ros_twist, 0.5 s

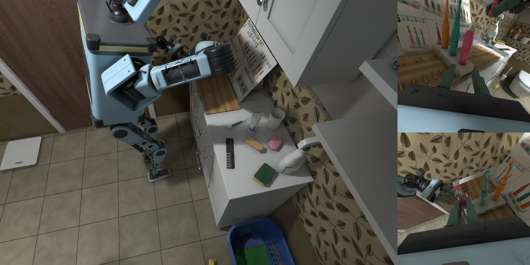R 435 37 201, 30 76 -58, 93 -37 0, 13. L 408 157 79, 55 -81 -20, -83 -56 0, 40. Base. Camera 11 -904 974, 23 50 -84, 92 -39 1

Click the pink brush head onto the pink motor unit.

right_twist: {linear: {x: 0.043, y: 0.075, z: -0.015}, angular: {x: 0.00, y: 0.00, z: 0.02}}
right_gripper: {position: 0.000}
left_twist: {linear: {x: 0.000, y: 0.000, z: 0.000}, angular: {x: 0.00, y: 0.00, z: 0.00}}
left_gripper: {position: 0.040}
cmd_vel: {linear: {x: 0.000, y: 0.000}, angular: {z: 0.000}}
